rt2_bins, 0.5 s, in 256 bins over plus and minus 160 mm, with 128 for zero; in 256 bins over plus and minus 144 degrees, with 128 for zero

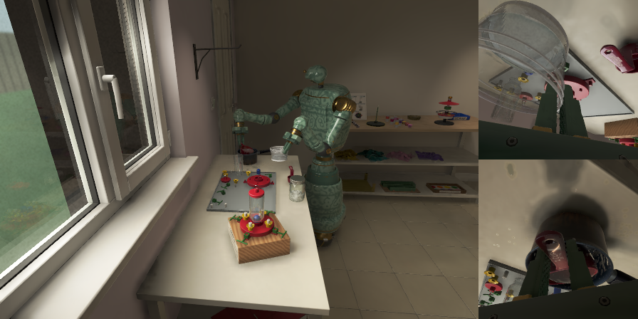R 670 -134 913, 12 35 -93, -97 -14 -18, 20. L 552 235 943, 59 3 -80, -6 100 -1, 6. Base. Camera 1478 1540 1525, -40 -84 -37, -90 44 -4

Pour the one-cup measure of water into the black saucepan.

0 133 132 132 121 124 133 255 82 153 74 123 129 129 241 128 128 128
